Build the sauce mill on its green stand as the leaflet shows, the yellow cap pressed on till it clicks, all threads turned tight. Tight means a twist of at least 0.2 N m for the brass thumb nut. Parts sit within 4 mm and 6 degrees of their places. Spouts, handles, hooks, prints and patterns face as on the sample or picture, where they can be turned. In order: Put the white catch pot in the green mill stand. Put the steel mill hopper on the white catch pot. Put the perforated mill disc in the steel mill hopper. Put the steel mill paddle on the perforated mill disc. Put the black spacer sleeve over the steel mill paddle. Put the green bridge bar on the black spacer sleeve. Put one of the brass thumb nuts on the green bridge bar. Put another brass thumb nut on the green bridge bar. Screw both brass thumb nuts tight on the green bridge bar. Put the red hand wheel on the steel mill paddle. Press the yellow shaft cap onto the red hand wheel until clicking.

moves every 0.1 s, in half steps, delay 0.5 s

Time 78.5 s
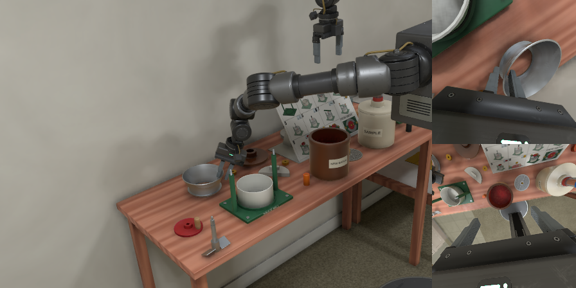C525 R589614647500600500577500563110e655529656 L482713624459591504409459508021e524612574

L502474501
L504450501e493458492
L513428500e490446487
L538416503500496503500
L566418502499494502500
L585424504500492500500
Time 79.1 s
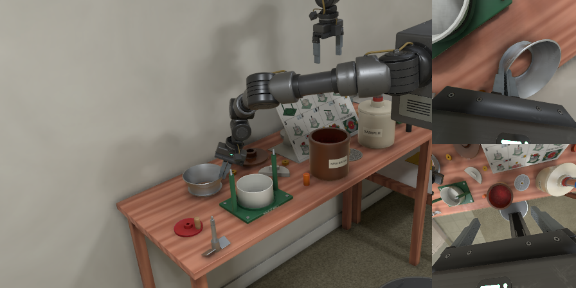C525 R589614647500600500577500563110e655529656 L482712624460592504409460509003e524612574

L593436503500492500500
L598442497500490500500e507452520
L598444484499490502500e514428528
L592442465499490502500e514418518
L582442445499490502500e514420505
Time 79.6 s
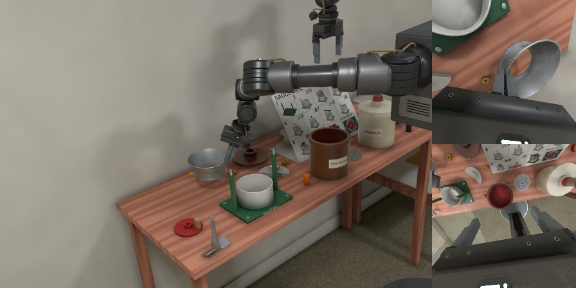C525 R589614647500600500577500563110e655529656 L491694625459591503409459506003e522600571

L570442428500490500500e509426484
L560452415500490500500e510428477
L553476407498490499500e505456476
L545502411497490500500e499486484
L534544435497492500500e493530502
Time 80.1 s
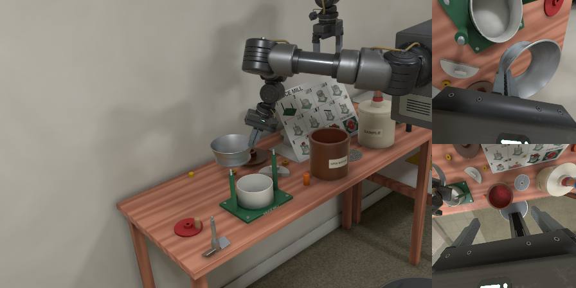C525 R589614648500600500577500563110e655529656 L513681622459591499409459498003e523586574

L519576465e491560518
L507582488e493568522
L500562497e497550518
L500538500e501530516
L503520500
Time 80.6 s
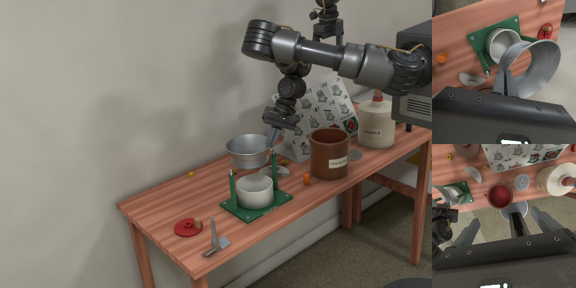C525 R589613647500600500577500563110e655529656 L528673599460591495409459490003e525572569

hold
hold
L500498500
hold
L500498500500500503500
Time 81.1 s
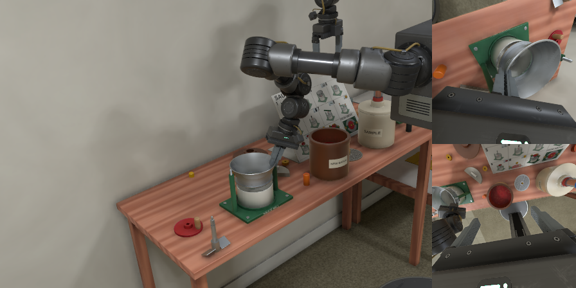C525 R589614648500600500577500563110e655529656 L529689597460592494409460489003e523585572

hold
hold
hold
hold
hold
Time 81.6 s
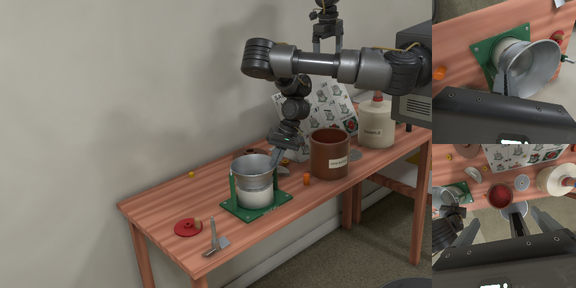C525 R589614648500600500577500563110e655529656 L530690597460592494409460489003e523586572

L501502498
L501506498
L501508498
L500508500
L500510500
L500510500
L500508500
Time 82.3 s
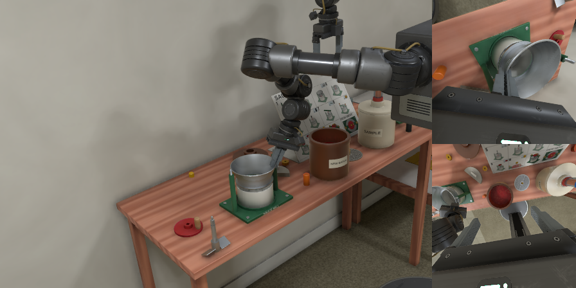C525 R589614647500600500577500563110e655529656 L530691597460591495409460489003e523586573

L502508501
hold
L500498500
L500498500
hold
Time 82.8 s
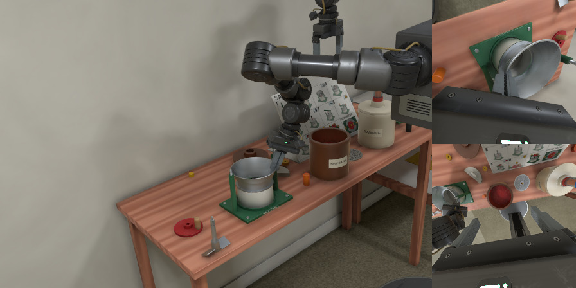C525 R589614647500600500577500563110e655529656 L530694597460591495409460489003e523589573

L501498498
hold
hold
L500500500500500500520
L500500500
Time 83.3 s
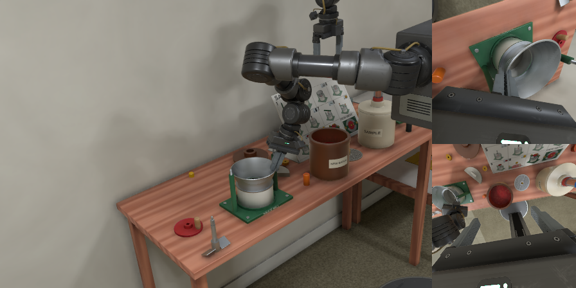C525 R589614647500600500577500563110e655529656 L530694597460591495409459489003e523590573

hold
hold
R502500501500500500460 L503498500
R505502506500504500460 L506490499
R512504514500508500460 L509476502500500500521
